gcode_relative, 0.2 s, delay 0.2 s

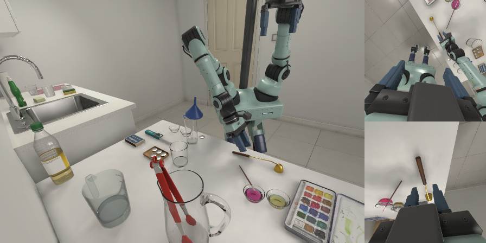R 356 -156 808, 35 35 -87, -70 71 0, 36. L 295 -39 1252, 0 0 -100, 0 -100 0, 94. Camera 985 -413 1266, -90 -1 -43, 4 99 -10

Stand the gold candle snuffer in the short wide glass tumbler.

T1 G91 G1 X5.5 Y5.8 Z-17.5 A0.0 B0.0 C-0.5 S35.8
